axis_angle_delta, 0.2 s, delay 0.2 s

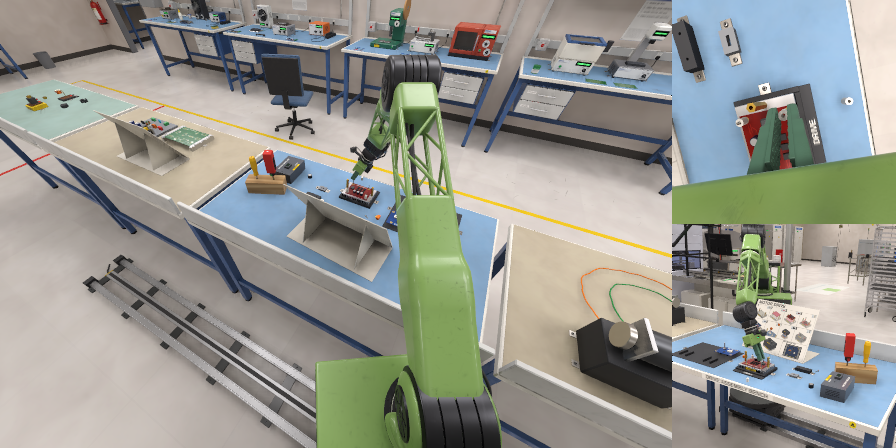R 1042 24 68, 23 36 -91, 84 -54 0, 11. Base. Camera 19 189 852, 67 -5 -74, -8 -100 0

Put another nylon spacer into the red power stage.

position: 0.0 -0.1 -0.3; gripper: 0.0
base: 0.0 0.0 0.0
